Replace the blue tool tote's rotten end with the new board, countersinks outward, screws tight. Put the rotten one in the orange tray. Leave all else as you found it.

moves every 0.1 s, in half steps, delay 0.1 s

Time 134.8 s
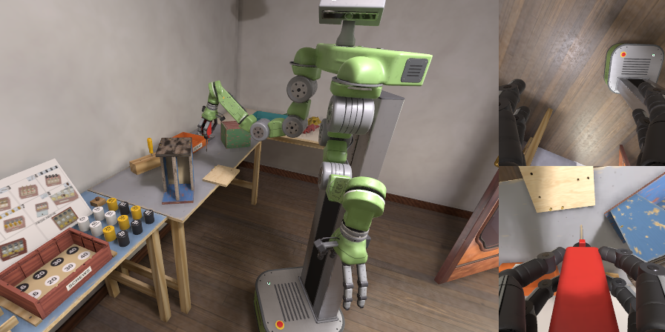C528 R444626584475596515457504410035t519476645i518526645m482525645r482475645e520609549 L566640362500600500482500598126t518574647i518426647m482426647r482574647e577606433

R473404439495484496500
R472404435494484498500
R471408431494482498500
R468418427495480496500
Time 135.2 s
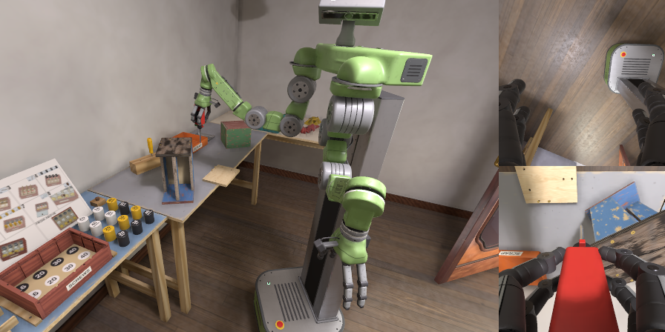C528 R438609573476597510467502406035t519476645i518526645m482525645r482475645e513593547 L566640362500600500482500598126t518574647i518426647m482426647r482574647e577606433

R468438423497480497500
R466460422498482499500
R471486432499484502500
R478504448499486502500
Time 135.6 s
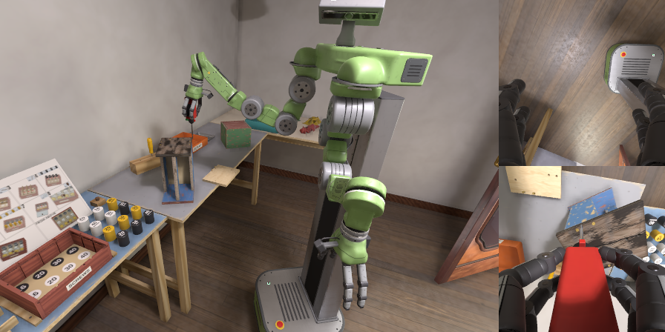C528 R430596555477597504482500402035t519476645i518526645m482525645r482475645e507579542 L566640362500600500482500598126t518574647i518426647m482426647r482574647e577606433

R491516471
R499516491
hold
hold
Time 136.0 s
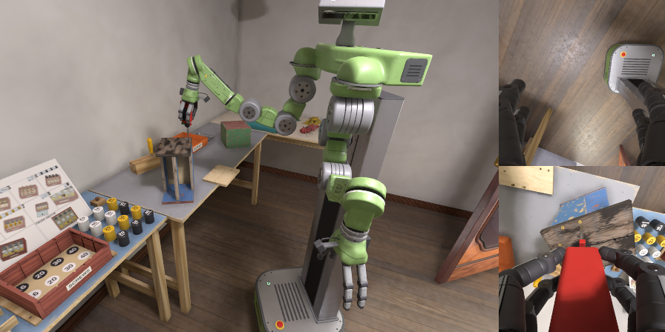C528 R427600550477597503486500401035t519476645i518526645m482525645r482475645e505582539 L566640362500600500482500598126t518574647i518426647m482426647r482574647e577606433

hold
R504498499
hold
hold
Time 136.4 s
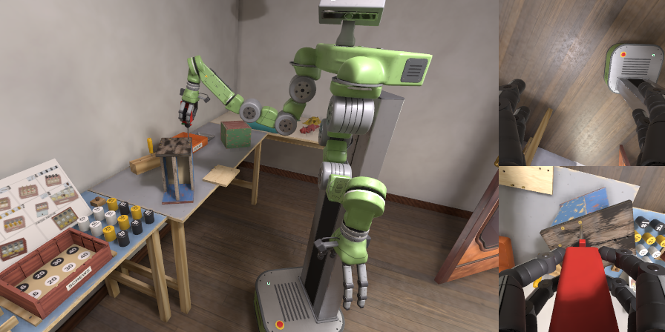C528 R427600550477597503486500401035t519476645i518526645m482525645r482475645e505582539 L566640362500600500482500598126t518574647i518426647m482426647r482574647e577606433

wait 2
R506496502
R509500503
R510506501
R506512500
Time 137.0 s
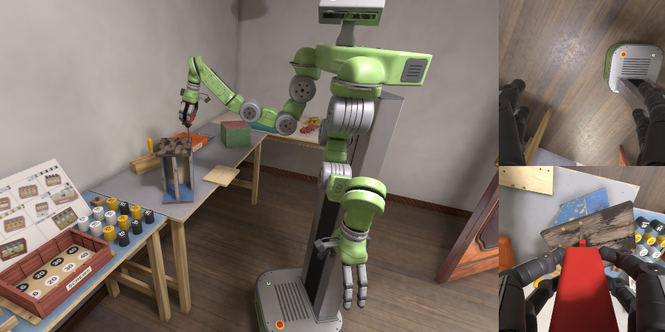C528 R428600550477597503486500401035t519476645i518526645m482525645r482475645e506583539 L566640362500600500482500598126t518574647i518426647m482426647r482574647e577606433

R504518499
R504524501
R502532501
R500534500
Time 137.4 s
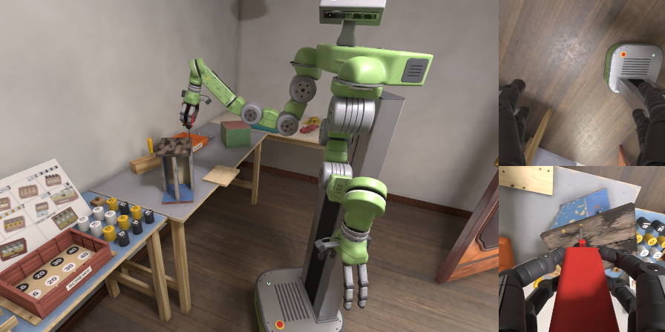C528 R429602550476597504486500401035t519476645i518526645m482525645r482475645e506585539 L567640362500600500482500598126t518574647i518426647m482426647r482574647e577606433

R497538501
R497536501
hold
R495534502
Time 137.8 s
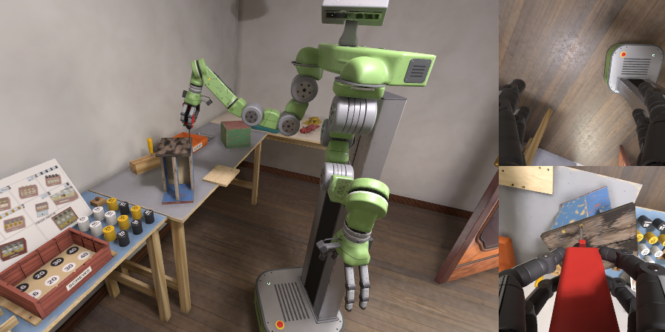C528 R429602550474597504485501401035t519476645i518527645m482524645r482475645e506587539 L567640362500600500482500598126t518574647i518426647m482426647r482574647e577606433

hold
hold
hold
R497534503
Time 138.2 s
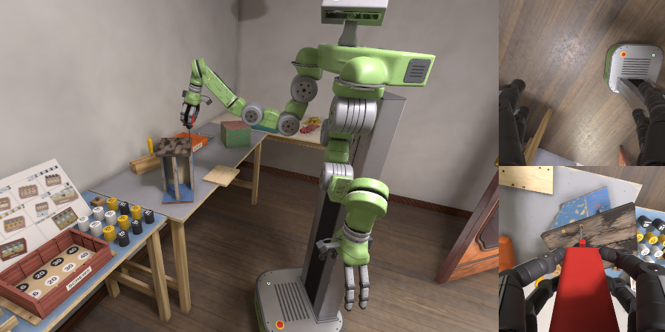C528 R429602550474597504485501401035t519476645i518527645m482524645r482475645e506586539 L567640362500600500482500598126t518574647i518426647m482426647r482574647e577606433

hold
R495534502
hold
R497534503
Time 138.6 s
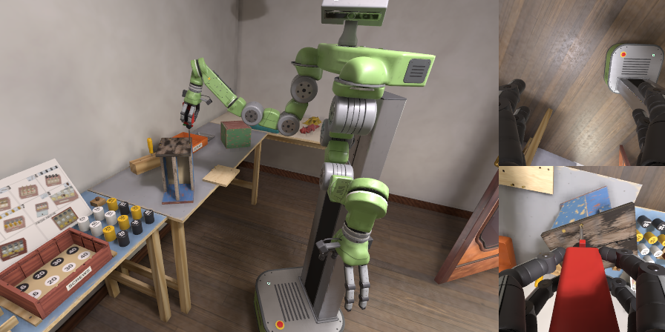C528 R429601550474597504485500401035t519476645i518527645m482524645r482475645e506586539 L567640362500600500482500598126t518574647i518426647m482426647r482574647e577606433

R497534503
hold
R495534502
hold
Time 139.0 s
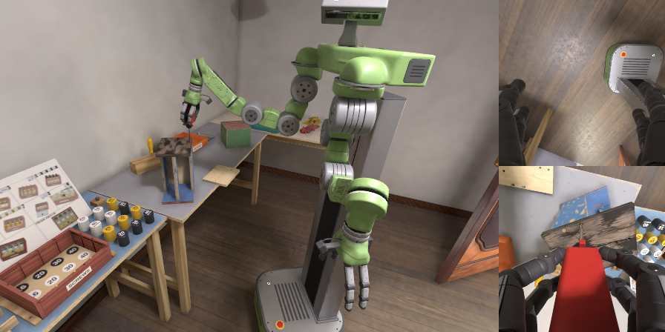C528 R429601550474597504486500401035t519476645i518527645m482524645r482475645e506586539 L567640362500600500482500598126t518574647i518426647m482426647r482574647e577606433

R497534503
hold
hold
hold
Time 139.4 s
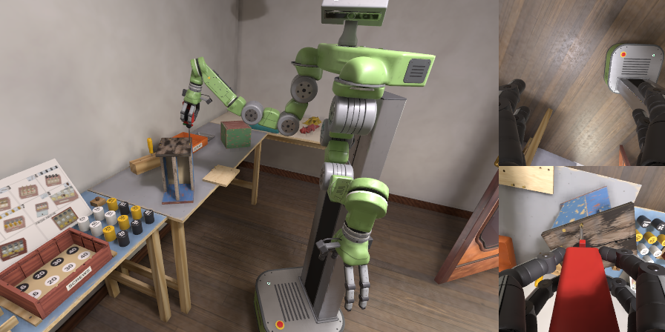C528 R429600550474597504486500401035t519476645i518527645m482524645r482475645e506585539 L567640362500600500482500598126t518574647i518426647m482426647r482574647e577606433

R495536502
R495536502
R495536502
hold
